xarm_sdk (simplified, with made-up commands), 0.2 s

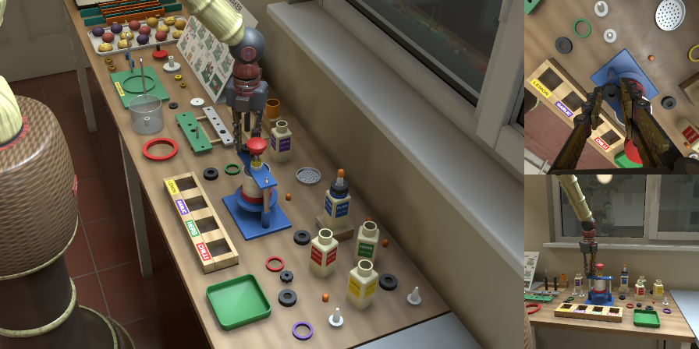R 644 -6 1036, 0 0 -100, 94 -35 0, 26. Base. Camera 516 -1274 2001, 10 76 -64, 99 -12 1
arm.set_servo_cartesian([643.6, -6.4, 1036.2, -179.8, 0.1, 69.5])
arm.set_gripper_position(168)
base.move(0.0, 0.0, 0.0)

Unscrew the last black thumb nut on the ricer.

arm.set_servo_cartesian([643.3, -5.8, 1035.6, -179.8, 0.1, 86.3])
arm.set_gripper_position(138)
base.move(0.2, 0.0, 0.0)
